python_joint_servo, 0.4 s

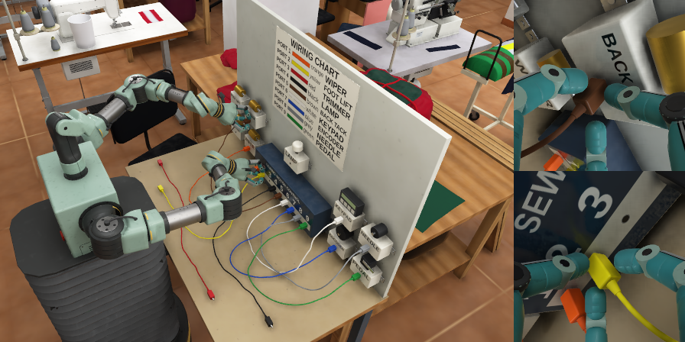R joints 85 7 -102 85 56 -91 -62, 681 19 78, 82 -5 -57, -57 -7 -82, 25, tips 0 -18 144, 20 10 143, -20 8 142. L joints 100 36 -96 95 69 -75 -83, 715 190 229, 81 0 -58, 58 8 81, 27, tips 0 13 145, 25 -4 144, -21 -16 140. Torso joints 293. Base. Camera -11 -1082 1287, 39 63 -68, 86 -51 2
right.servo_j([1.486, 0.115, -1.785, 1.480, 0.984, -1.596, -1.080])
right.gripper.move(0.025)
right.move_thumb(0.000, -0.018, 0.144)
right.move_index(0.020, 0.010, 0.143)
right.move_middle(-0.020, 0.008, 0.142)
left.servo_j([1.747, 0.635, -1.682, 1.657, 1.200, -1.312, -1.455])
left.gripper.move(0.027)
left.move_thumb(0.000, 0.013, 0.145)
left.move_index(0.025, -0.004, 0.144)
left.move_middle(-0.021, -0.016, 0.140)
torso.move(0.293)
base.move(0.000, 0.000, 0.000)

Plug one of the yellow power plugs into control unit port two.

right.servo_j([1.516, 0.130, -1.762, 1.593, 1.062, -1.741, -0.972])
right.gripper.move(0.022)
right.move_thumb(0.000, -0.013, 0.147)
right.move_index(0.019, 0.010, 0.145)
right.move_middle(-0.019, 0.010, 0.146)
left.servo_j([1.804, 0.665, -1.699, 1.751, 1.235, -1.381, -1.355])
left.gripper.move(0.034)
left.move_thumb(0.000, 0.023, 0.149)
